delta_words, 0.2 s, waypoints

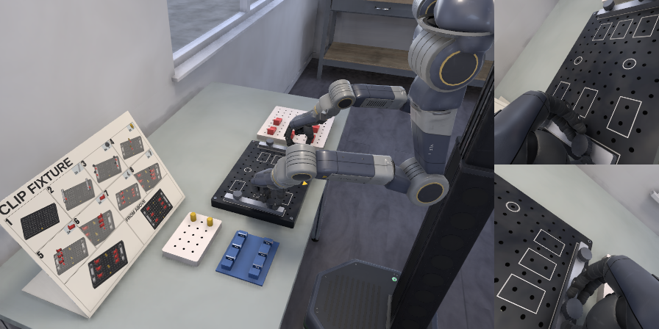R 181 673 1028, 2 100 0, -89 2 45, 27, tips 15 26 124, 24 68 125, 6 67 124, -10 43 57, -22 41 52. L 73 673 748, 0 100 0, 56 0 -83, 26, tips 14 -26 124, 24 -67 125, 6 -66 125, -10 -42 56, -22 -42 51. Base. Camera 709, 1 59 81, 100 -1 0

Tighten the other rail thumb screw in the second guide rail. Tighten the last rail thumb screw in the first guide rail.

R left 2 away 2 ccw 21 open 1t500500500i499501500m500500500r500498505l501498505 L down 1 ccw 21 open 2t500500500i500499500m500499500r500502505l500501504 B500500500
